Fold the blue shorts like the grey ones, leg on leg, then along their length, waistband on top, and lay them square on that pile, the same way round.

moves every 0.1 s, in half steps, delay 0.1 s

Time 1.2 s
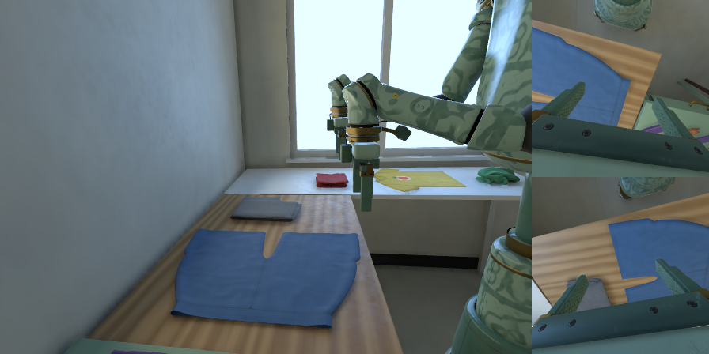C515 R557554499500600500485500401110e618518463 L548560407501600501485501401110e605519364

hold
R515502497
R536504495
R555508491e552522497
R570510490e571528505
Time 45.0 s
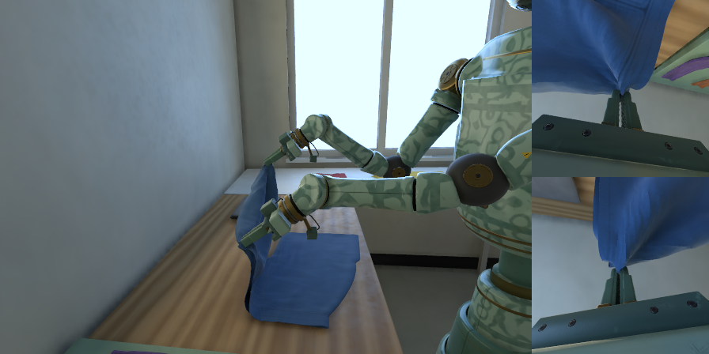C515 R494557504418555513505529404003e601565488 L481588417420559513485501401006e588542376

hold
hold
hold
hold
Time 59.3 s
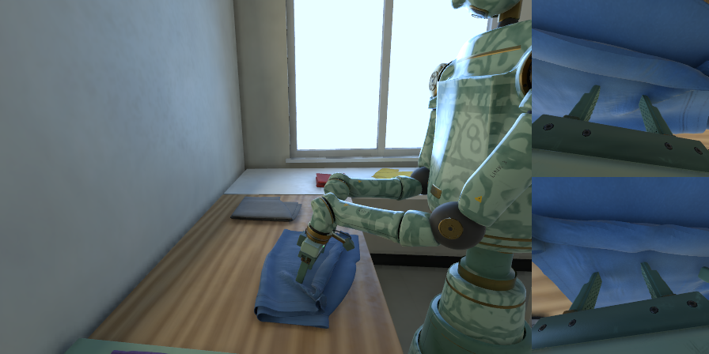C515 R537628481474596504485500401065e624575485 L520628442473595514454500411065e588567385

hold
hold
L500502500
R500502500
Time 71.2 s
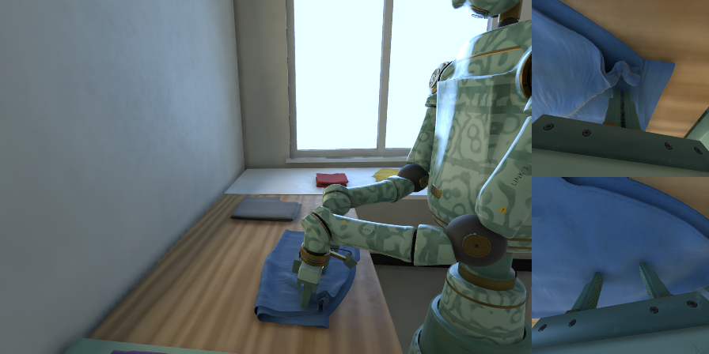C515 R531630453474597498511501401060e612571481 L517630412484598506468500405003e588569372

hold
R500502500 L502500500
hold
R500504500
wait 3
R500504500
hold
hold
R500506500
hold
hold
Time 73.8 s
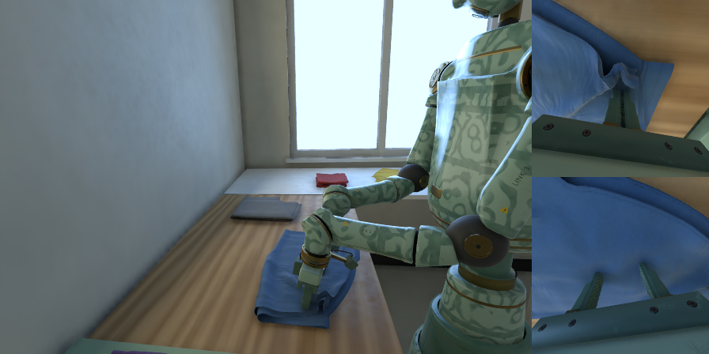C515 R531630453474597498511501401060e612571481 L517631411484598506468500405003e588569372

L501502484
L501502484
L501504484
L501504484
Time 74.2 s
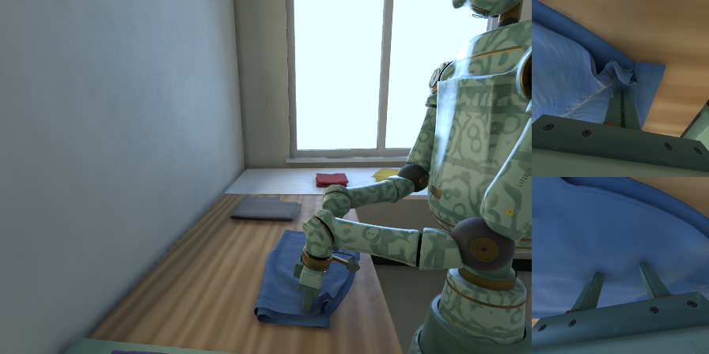C515 R530630453474597498511501401060e612571481 L518631408484598506468501405003e589569370

L501502484
L502504482
L501504484
L501504484
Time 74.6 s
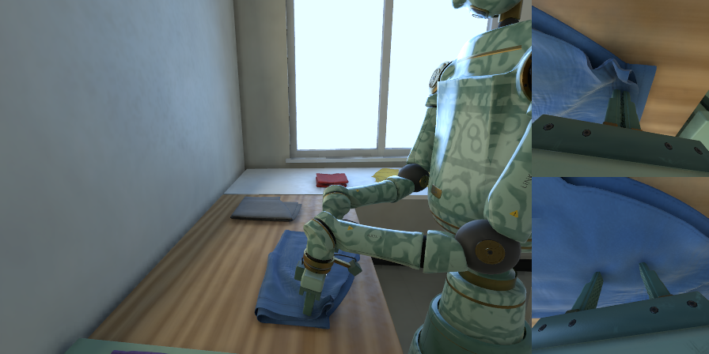C515 R530630453474597498511501401060e612571481 L518631405483598506468501405003e590570368

L502504482
L502504482
hold
hold
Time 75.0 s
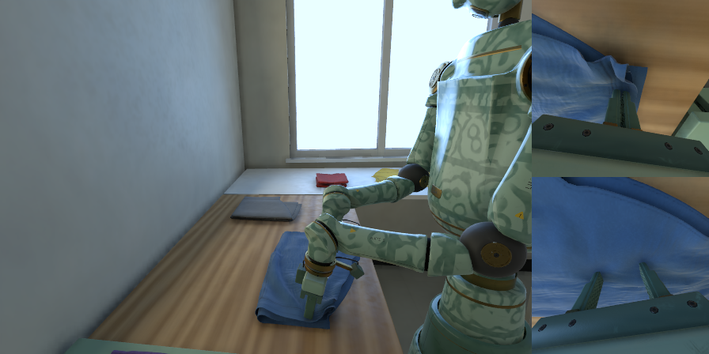C515 R530630453474597498511501401060e612571481 L518631403483598506468501405003e591570366

L501504496
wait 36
L501502496
L501500496
L500498498
hold
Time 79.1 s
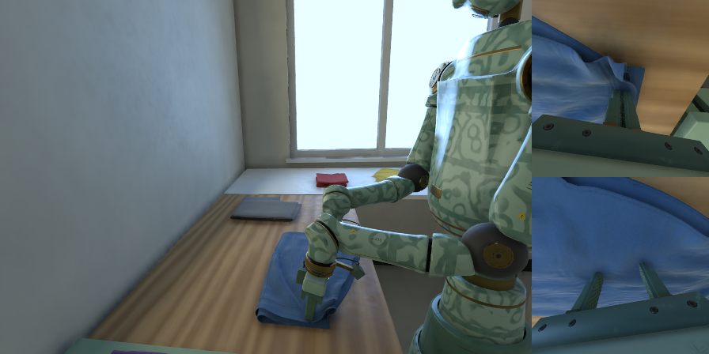C515 R530630453474597498511501401060e612571481 L518631402484598506467501405003e591570365

L511498496
L522500492
R500504500 L529502490
L529500490
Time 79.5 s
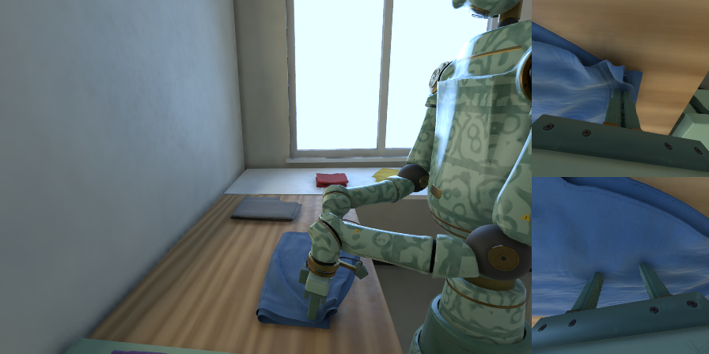C515 R530630453474597498511501401060e612571481 L521630401483598506468500405003e595571364

L529500490
R500506500 L528500492
L528500492
L528502492
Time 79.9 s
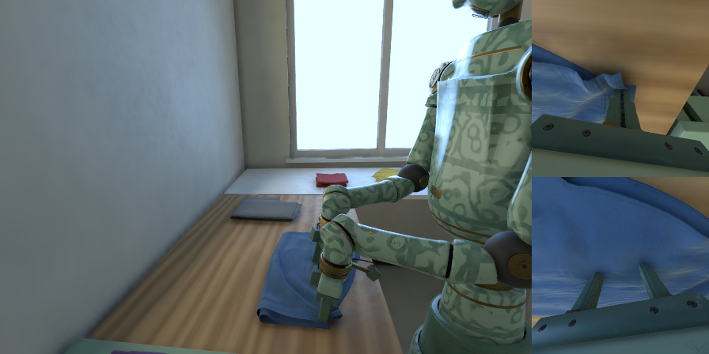C515 R530630453474597498511501401060e612571481 L527630399483598506468500405003e599573361

L529502490
L526498491
L518484494
L507468495
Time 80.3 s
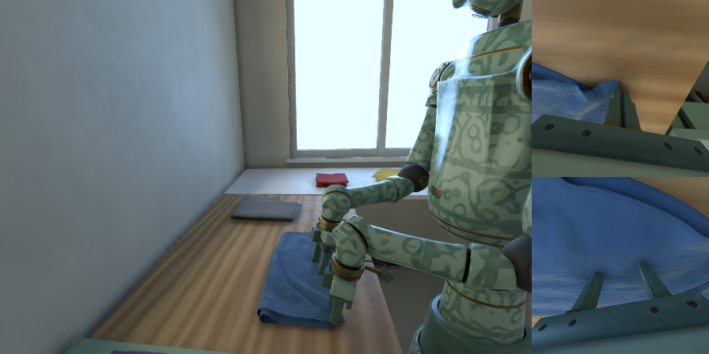C515 R530630453474597498511501401060e612571481 L533630397483598506468500405003e605574359

L501460496
L499460496
L501462496
L500464498
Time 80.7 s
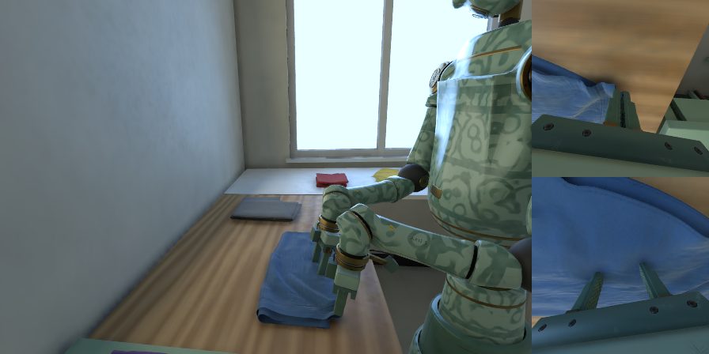C515 R530630453474597498511501401060e612571481 L534623396484598506468500405003e606574358

L500478498
L500492500
hold
hold
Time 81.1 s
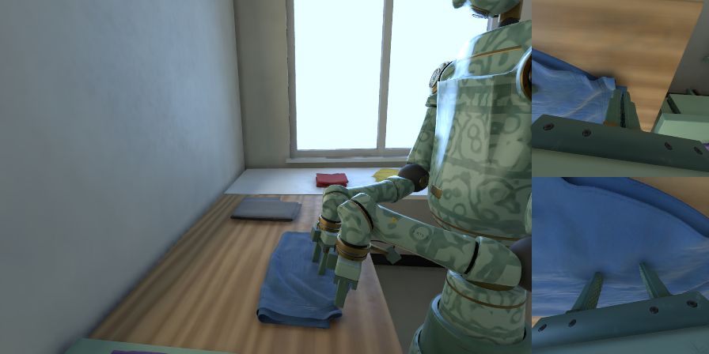C515 R530630453474597498511501401060e612571481 L534617396484598506467500405003e607574359

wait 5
R502492500
R503480503
R503472503
R507470506 L500500500
